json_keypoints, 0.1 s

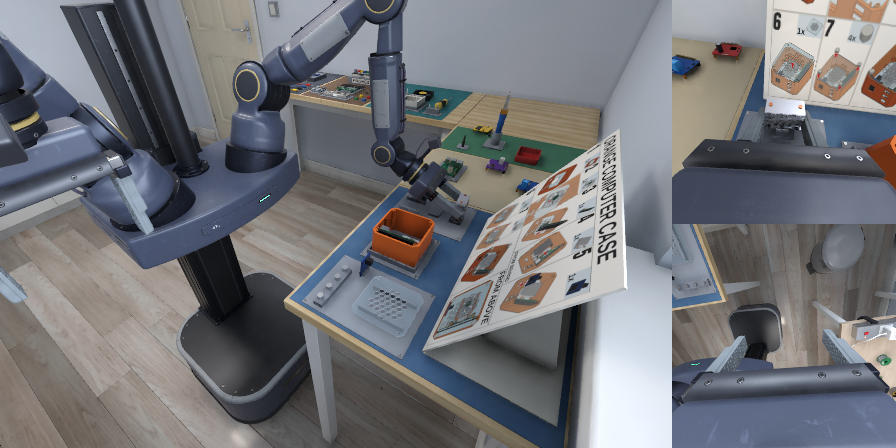R 362 -299 273, 0 0 -100, 0 -100 0, 110. L 559 341 41, 88 10 -47, 12 -99 0, 47. Base. Camera 716 -312 484, -50 60 -62, 78 62 -4
{"right": {"points": [362.6, -299.1, 393.3, 362.5, -234.1, 273.3, 362.4, -364.1, 273.3]}, "left": {"points": [453.8, 329.3, 97.1, 563.0, 308.3, 41.1, 555.3, 374.6, 40.9]}, "base": [0.0, 0.0, 0.000]}

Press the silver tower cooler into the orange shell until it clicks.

{"right": {"points": [362.6, -299.2, 393.3, 362.6, -234.2, 273.3, 362.5, -364.2, 273.3]}, "left": {"points": [453.8, 329.4, 100.3, 562.4, 313.0, 44.3, 555.9, 369.4, 44.0]}, "base": [-0.1, 0.0, 0.000]}
